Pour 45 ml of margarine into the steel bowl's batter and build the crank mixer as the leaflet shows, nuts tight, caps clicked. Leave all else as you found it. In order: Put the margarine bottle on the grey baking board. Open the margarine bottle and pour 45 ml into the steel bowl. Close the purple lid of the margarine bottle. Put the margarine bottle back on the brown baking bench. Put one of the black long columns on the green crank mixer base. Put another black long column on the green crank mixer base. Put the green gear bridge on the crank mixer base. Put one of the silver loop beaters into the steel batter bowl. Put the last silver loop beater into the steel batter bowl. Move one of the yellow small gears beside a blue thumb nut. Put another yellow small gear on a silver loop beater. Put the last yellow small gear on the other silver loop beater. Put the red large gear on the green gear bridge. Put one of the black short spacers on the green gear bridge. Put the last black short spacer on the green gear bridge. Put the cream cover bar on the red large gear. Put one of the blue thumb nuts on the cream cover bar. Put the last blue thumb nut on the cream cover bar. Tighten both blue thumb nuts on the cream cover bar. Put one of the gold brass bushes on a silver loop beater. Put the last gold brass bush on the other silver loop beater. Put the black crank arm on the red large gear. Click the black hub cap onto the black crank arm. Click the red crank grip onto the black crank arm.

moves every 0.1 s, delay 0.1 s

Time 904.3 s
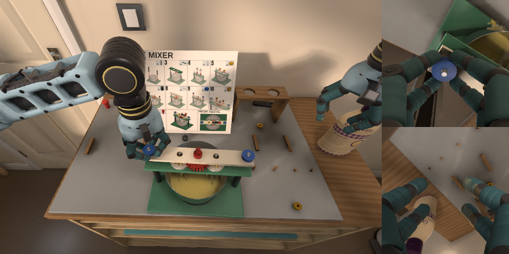C550 R581573320500600500424500565040t518472631i519528631m481528631r481472631e619543258 L472590309500600500589500545010t518513631i519487631m481487631r481513631e399551292 E500550

hold
hold
hold
hold
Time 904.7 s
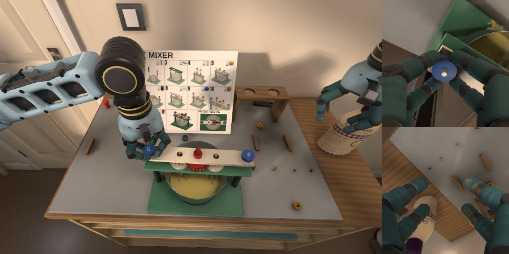C550 R581573320500600500424500565040t518472631i519528631m481528631r481472631e619543258 L472590309500600500589500545010t518513631i519487631m481487631r481513631e399551292 E500550

hold
hold
hold
hold
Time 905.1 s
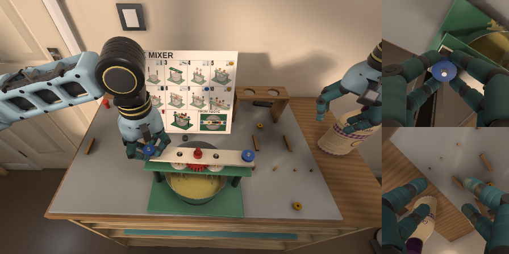C550 R581573320500600500424500565040t518472631i519528631m481528631r481472631e619543258 L472590309500600500589500545010t518513631i519487631m481487631r481513631e399551292 E500550

hold
hold
hold
hold
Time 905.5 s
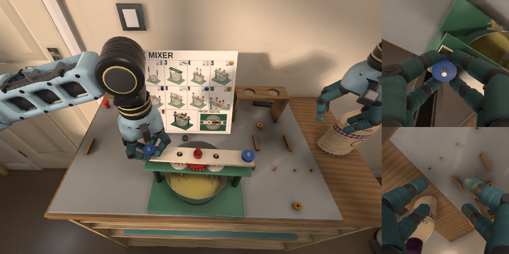C550 R581573320500600500424500565040t518472631i519528631m481528631r481472631e619543258 L472590309500600500589500545010t518513631i519487631m481487631r481513631e399551292 E500550

hold
hold
hold
hold
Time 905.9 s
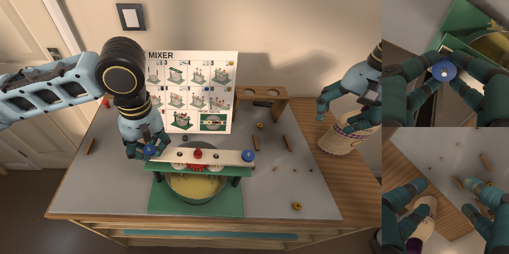C550 R581573320500600500424500565040t518472631i519528631m481528631r481472631e619543258 L472590309500600500589500545010t518513631i519487631m481487631r481513631e399551292 E500550

hold
hold
hold
hold
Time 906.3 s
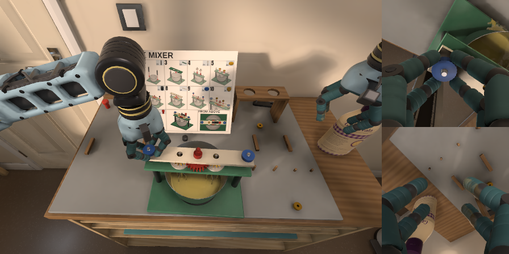C550 R581573320500600500424500565040t518472631i519528631m481528631r481472631e619543258 L472590309500600500589500545010t518513631i519487631m481487631r481513631e399551292 E500550

hold
hold
hold
hold
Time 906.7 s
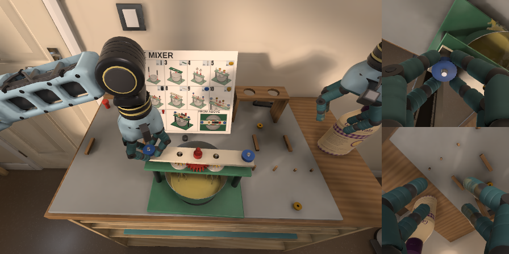C550 R581573320500600500424500565040t518472631i519528631m481528631r481472631e619543258 L472590309500600500589500545010t518513631i519487631m481487631r481513631e399551292 E500550

hold
hold
hold
hold
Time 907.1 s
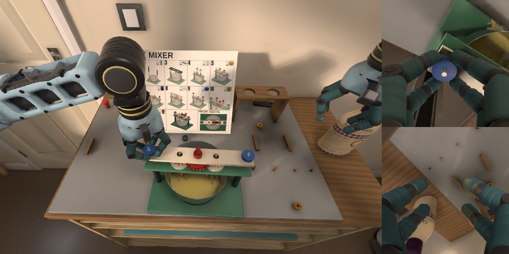C550 R581573320500600500424500565040t518472631i519528631m481528631r481472631e619543258 L472590309500600500589500545010t518513631i519487631m481487631r481513631e399551292 E500550

hold
hold
hold
hold
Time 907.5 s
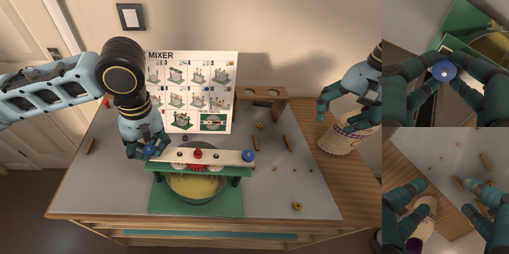C550 R581573320500600500424500565040t518472631i519528631m481528631r481472631e619543258 L472590309500600500589500545010t518513631i519487631m481487631r481513631e399551292 E500550

hold
hold
hold
hold
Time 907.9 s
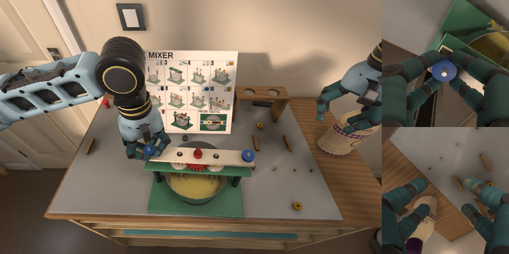C550 R581573320500600500424500565040t518472631i519528631m481528631r481472631e619543258 L472590309500600500589500545010t518513631i519487631m481487631r481513631e399551292 E500550

hold
hold
hold
hold
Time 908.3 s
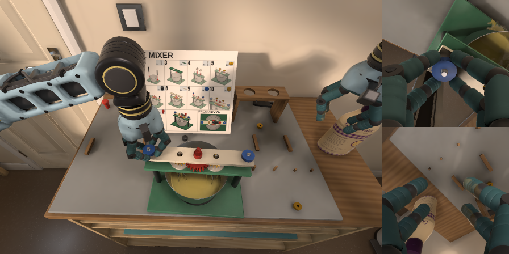C550 R581573320500600500424500565040t518472631i519528631m481528631r481472631e619543258 L472590309500600500589500545010t518513631i519487631m481487631r481513631e399551292 E500550

hold
hold
hold
hold
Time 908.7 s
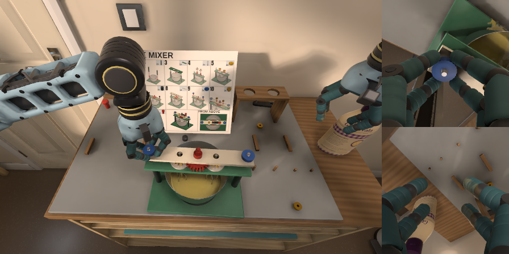C550 R581573320500600500424500565040t518472631i519528631m481528631r481472631e619543258 L472590309500600500589500545010t518513631i519487631m481487631r481513631e399551292 E500550

hold
hold
hold
hold
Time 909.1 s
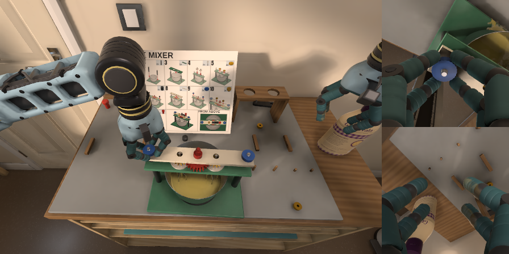C550 R581573320500600500424500565040t518472631i519528631m481528631r481472631e619543258 L472590309500600500589500545010t518513631i519487631m481487631r481513631e399551292 E500550

hold
hold
hold
hold
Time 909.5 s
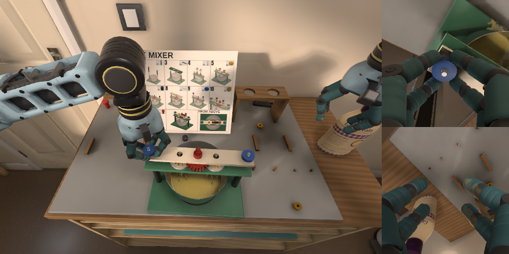C550 R581573320500600500424500565040t518472631i519528631m481528631r481472631e619543258 L472590309500600500589500545010t518513631i519487631m481487631r481513631e399551292 E500550

hold
hold
hold
hold
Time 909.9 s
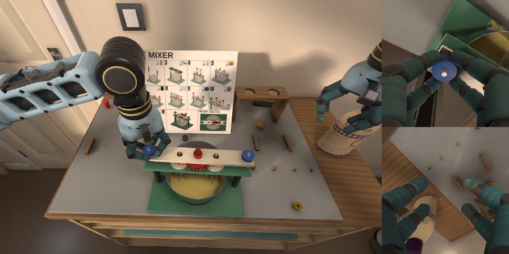C550 R581573320500600500424500565040t518472631i519528631m481528631r481472631e619543258 L472590309500600500589500545010t518513631i519487631m481487631r481513631e399551292 E500550

hold
hold
hold
hold
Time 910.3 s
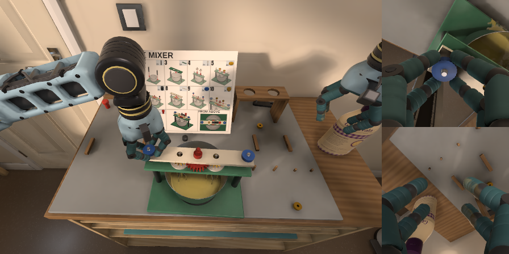C550 R581573320500600500424500565040t518472631i519528631m481528631r481472631e619543258 L472590309500600500589500545010t518513631i519487631m481487631r481513631e399551292 E500550

hold
hold
hold
hold
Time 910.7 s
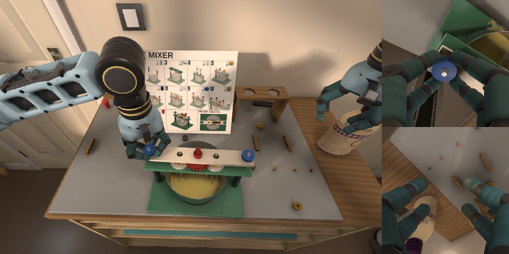C550 R581573320500600500424500565040t518472631i519528631m481528631r481472631e619543258 L472590309500600500589500545010t518513631i519487631m481487631r481513631e399551292 E500550

hold
hold
hold
hold
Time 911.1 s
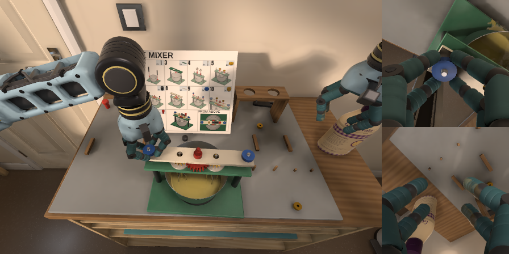C550 R581573320500600500424500565040t518472631i519528631m481528631r481472631e619543258 L472590309500600500589500545010t518513631i519487631m481487631r481513631e399551292 E500550

hold
hold
hold
hold
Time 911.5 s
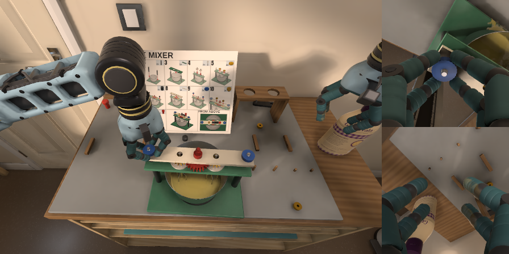C550 R581573320500600500424500565040t518472631i519528631m481528631r481472631e619543258 L472590309500600500589500545010t518513631i519487631m481487631r481513631e399551292 E500550

hold
hold
hold
hold
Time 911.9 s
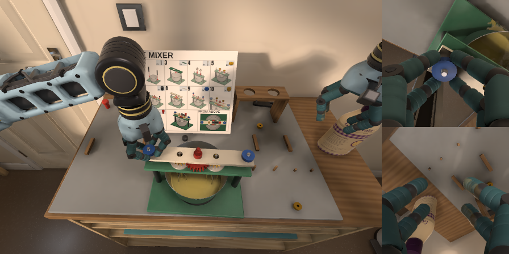C550 R581573320500600500424500565040t518472631i519528631m481528631r481472631e619543258 L472590309500600500589500545010t518513631i519487631m481487631r481513631e399551292 E500550

hold
hold
hold
hold
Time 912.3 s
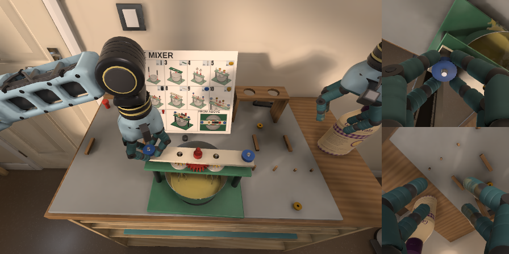C550 R581573320500600500424500565040t518472631i519528631m481528631r481472631e619543258 L472590309500600500589500545010t518513631i519487631m481487631r481513631e399551292 E500550

hold
hold
hold
hold
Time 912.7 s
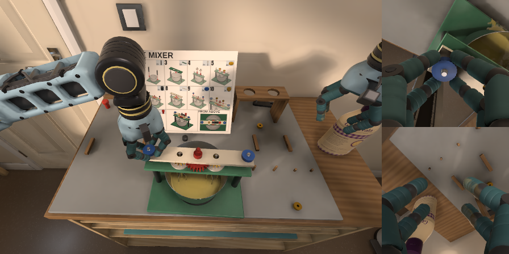C550 R581573320500600500424500565040t518472631i519528631m481528631r481472631e619543258 L472590309500600500589500545010t518513631i519487631m481487631r481513631e399551292 E500550

hold
hold
hold
hold
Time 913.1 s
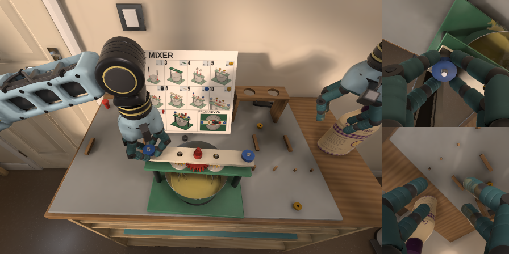C550 R581573320500600500424500565040t518472631i519528631m481528631r481472631e619543258 L472590309500600500589500545010t518513631i519487631m481487631r481513631e399551292 E500550

hold
hold
hold
hold
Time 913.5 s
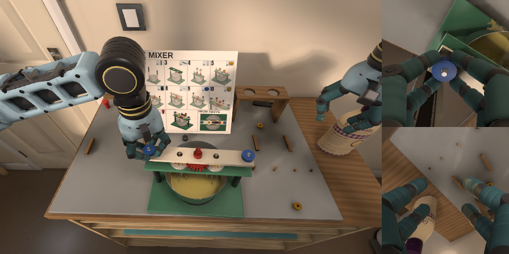C550 R581573320500600500424500565040t518472631i519528631m481528631r481472631e619543258 L472590309500600500589500545010t518513631i519487631m481487631r481513631e399551292 E500550

hold
hold
hold
hold
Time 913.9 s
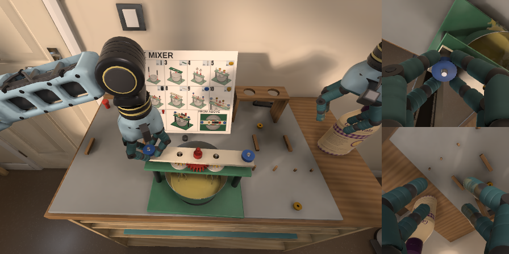C550 R581573320500600500424500565040t518472631i519528631m481528631r481472631e619543258 L472590309500600500589500545010t518513631i519487631m481487631r481513631e399551292 E500550

hold
hold
hold
hold
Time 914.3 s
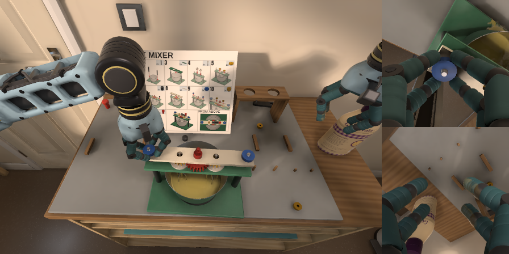C550 R581573320500600500424500565040t518472631i519528631m481528631r481472631e619543258 L472590309500600500589500545010t518513631i519487631m481487631r481513631e399551292 E500550

hold
Lt500505499i500495499m500495500r500505500
hold
Lt500504500i500496500
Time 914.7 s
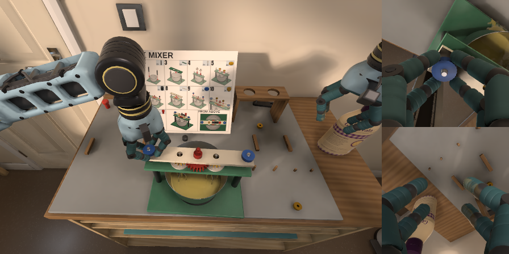C550 R581573320500600500424500565040t518472631i519528631m481528631r481472631e619543258 L472590309500600500589500545017t518516631i519484631m481484631r481516631e399551292 E500550

hold
hold
L500499498
L500499497500497500500
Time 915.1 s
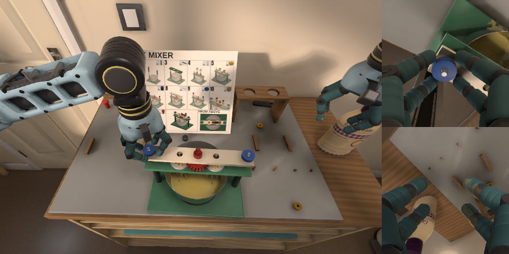C550 R581573320500600500424500565040t518472631i519528631m481528631r481472631e619543258 L472590309500600500589500545020t518518631i519482631m481482631r481518631e399551292 E500550

L500499497500479500500e499496500
L500499497500458500500
L499499498500444500500
L499499499500439500500
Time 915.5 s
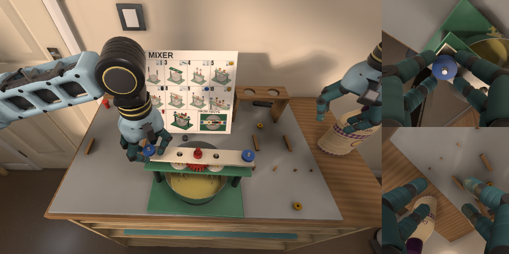C550 R581573320500600500424500565040t518472631i519528631m481528631r481472631e619543258 L472589309500600500564500577020t518518631i519482631m481482631r481518631e399550292 E500550

L499500499500438500500
L499500499500438500500e500496499
L499500499500438500500
L499499499500437500500
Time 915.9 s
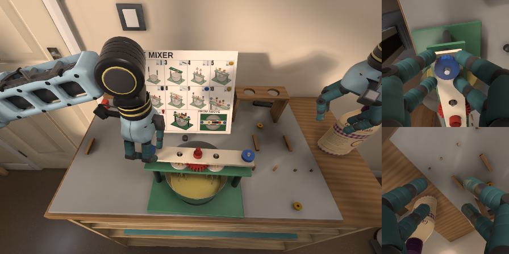C550 R581573320500600500424500565040t518472631i519528631m481528631r481472631e619542258 L472589309500600500493500600020t518518631i519482631m481482631r481518631e398549291 E500550

L499499499500437500500
L499500499500438500500e501496500
Re499497501 L500500499500438500500
L499500499500438500500
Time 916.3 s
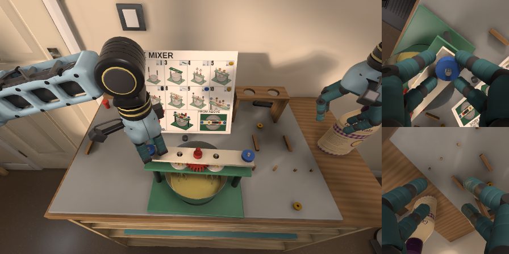C550 R581574320500600500424500565040t518472631i519528631m481528631r481472631e619542258 L472590309500600500432500573020t518518631i519482631m481482631r481518631e398547291 E500550

L499499499500437500500
L499499499500437500500
L499499499500438500500e501495500
L500500499500438500500
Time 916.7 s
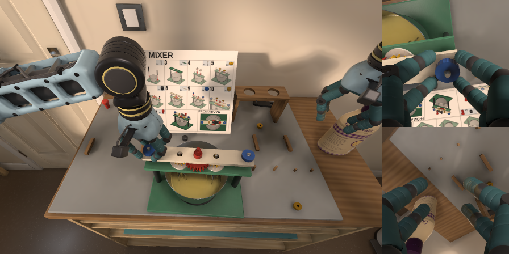C550 R581573320500600500424500565040t518472631i519528631m481528631r481472631e619542258 L472589309500600500400500494020t518518631i519482631m481482631r481518631e398546291 E500550

L499500499500438500500
L499500498500441500500
L499500498500459500500
hold
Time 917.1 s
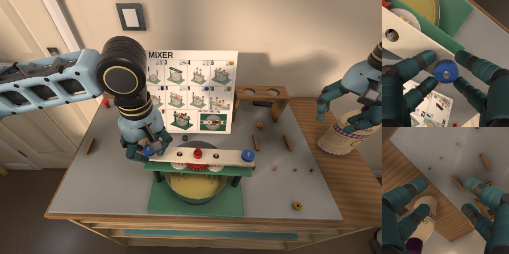C550 R581573320500600500424500565040t518472631i519528631m481528631r481472631e619542258 L472589309499600500427499431020t518518631i519482631m481482631r481518631e398545291 E500550

L499499499501494500500
hold
hold
hold
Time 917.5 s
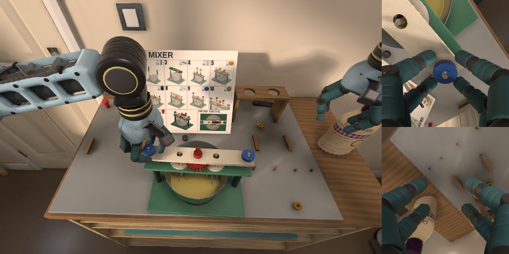C550 R581573320500600500424500565040t518472631i519528631m481528631r481472631e619542258 L472589309499600500431500428020t518518631i519482631m481482631r481518631e398545291 E500550

hold
hold
hold
hold
